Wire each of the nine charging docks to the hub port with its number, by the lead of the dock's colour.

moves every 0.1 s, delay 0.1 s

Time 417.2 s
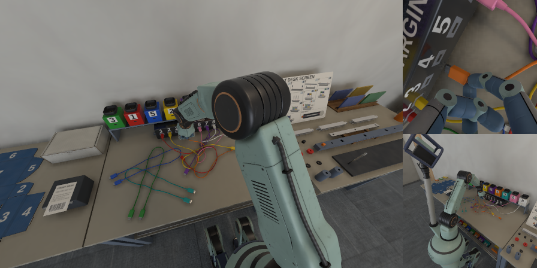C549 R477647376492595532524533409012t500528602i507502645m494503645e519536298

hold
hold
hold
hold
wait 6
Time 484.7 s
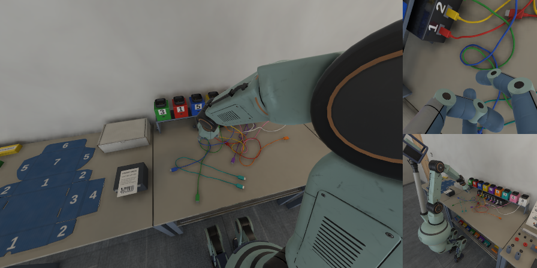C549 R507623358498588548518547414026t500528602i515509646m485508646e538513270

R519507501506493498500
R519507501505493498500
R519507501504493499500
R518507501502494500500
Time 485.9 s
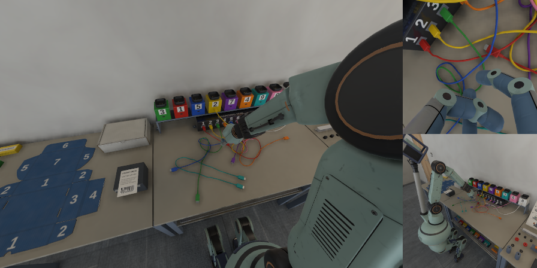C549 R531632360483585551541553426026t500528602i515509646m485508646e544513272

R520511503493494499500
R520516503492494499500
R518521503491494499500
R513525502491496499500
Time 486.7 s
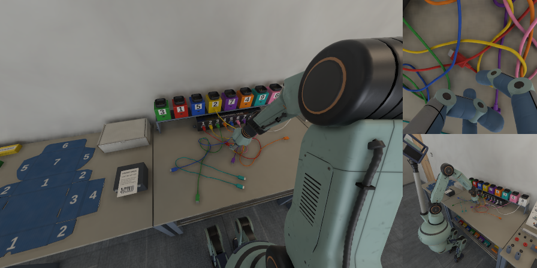C549 R543647362480593531550537422026t500528602i515509646m485508646e549521287

R500500500
hold
R498502501
R492509508500502500500
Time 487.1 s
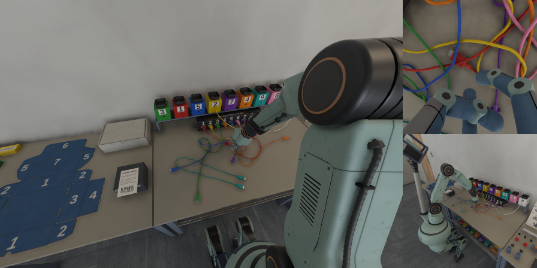C549 R542647362480593532550538422026t500528602i515509646m485508646e549521288

R487517515500503500500
R489518513
R494514506
R499511502
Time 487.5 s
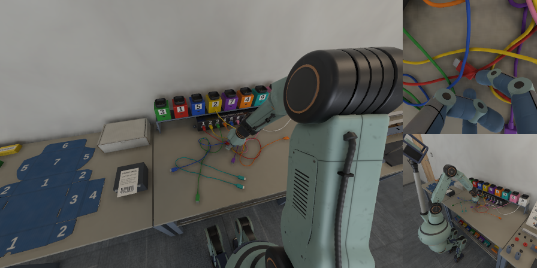C549 R538653366480593532548537421026t500528602i515509646m485508646e547525293

R500508501
hold
Rm500501501
Ri501502501m500502501
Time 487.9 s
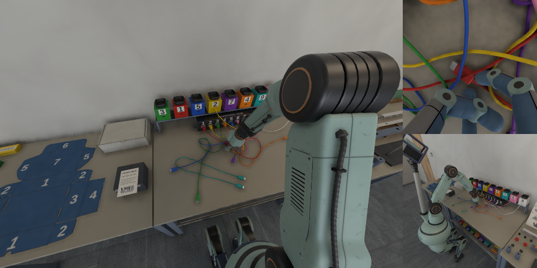C549 R538655367481593532548538421025t500528602i515508646m486508646e547527296

Ri501502502m499503502
Ri491496500m509497500
Ri481491492m519490491
Ri484492492m517491491
Ri488494493m513494492
Ri491499495m511499494
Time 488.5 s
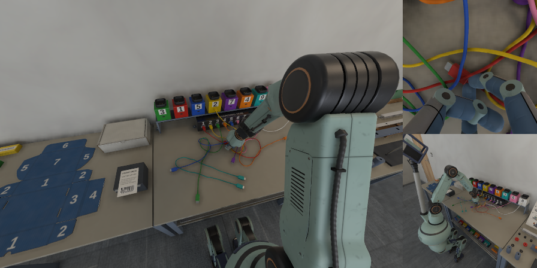C549 R538656367481593532548538421012t500528602i506502644m494501644e547527296

Ri491500496
hold
hold
hold
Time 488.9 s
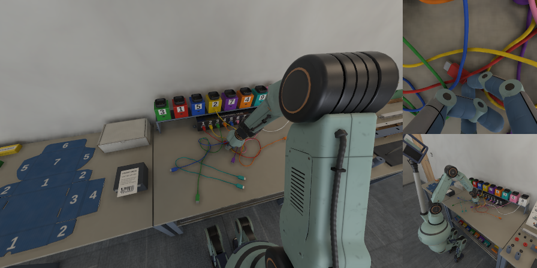C549 R538656367480593532548538421011t500528602i507501644m494501644e547527296

hold
hold
R505497488499502500500
R510493475498502500500
R509486468498500500500
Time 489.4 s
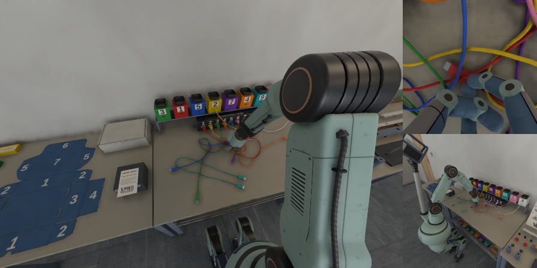C549 R539655365481593532547537420012t500528602i507501644m494501644e547526295

R504480468498497501500
R494475475499491501500
R483474483499484502500
R472480490498479503500
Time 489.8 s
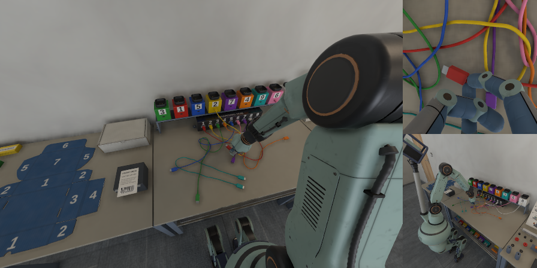C549 R540647352478593529551536422012t500528602i507501644m494502644e548518283

R465487495497477503500
R461491498496476502500
R460494499496475502500
R459495499497476502500
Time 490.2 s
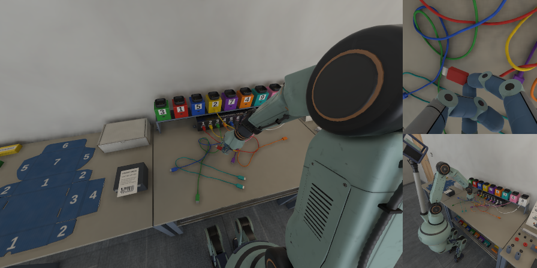C549 R525640349468593517573536442012t500528602i507501645m495502644e545517281

R459495499498479502500
R457494500500483502500
R457495500501488503500
R457495501502490503500
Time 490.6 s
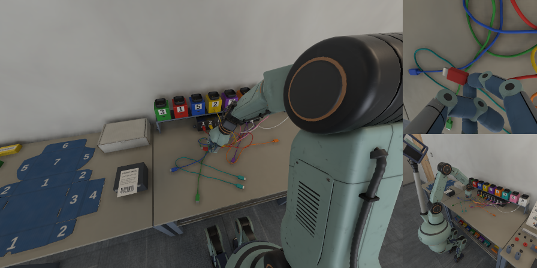C549 R507638348463593503587536466012t500528602i507501645m495503644e541520285

R458495503503491503500
R458495504503492503500
R459496504503492504500
R458496503503492504500
